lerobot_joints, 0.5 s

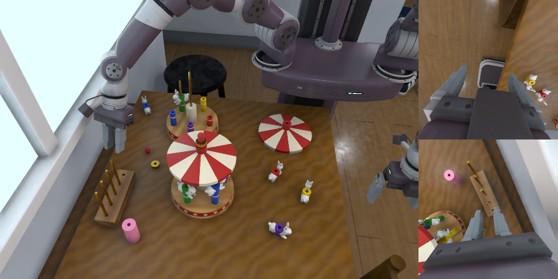R joints 52 49 3 77 21 36 128, 442 -600 176, 33 -9 -94, -26 -97 0, 26. L joints -6 31 24 92 0 33 6, 466 144 127, 0 0 -100, 0 -100 0, 94. Torso joints 699. Base. Camera 982 -248 829, -67 -11 -73, -16 99 0
{"right_j1.pos": 51.9, "right_j2.pos": 48.7, "right_j3.pos": 3.5, "right_j4.pos": 77.3, "right_j5.pos": 20.5, "right_j6.pos": 36.1, "right_j7.pos": 127.8, "right_grip.pos": 28, "left_j1.pos": -6.1, "left_j2.pos": 30.5, "left_j3.pos": 24.1, "left_j4.pos": 92.1, "left_j5.pos": 0.0, "left_j6.pos": 33.3, "left_j7.pos": 6.1, "left_grip.pos": 100, "t1.pos": 699.3, "forward.pos": 0.0, "left.pos": 0.0, "turn_left.pos": 0.0}

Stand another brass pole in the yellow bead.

{"right_j1.pos": 50.8, "right_j2.pos": 55.7, "right_j3.pos": 4.3, "right_j4.pos": 72.1, "right_j5.pos": 21.5, "right_j6.pos": 33.3, "right_j7.pos": 127.4, "right_grip.pos": 28, "left_j1.pos": -6.1, "left_j2.pos": 30.4, "left_j3.pos": 24.2, "left_j4.pos": 92.2, "left_j5.pos": 0.1, "left_j6.pos": 33.2, "left_j7.pos": 6.0, "left_grip.pos": 100, "t1.pos": 699.3, "forward.pos": 0.0, "left.pos": 0.1, "turn_left.pos": 0.0}
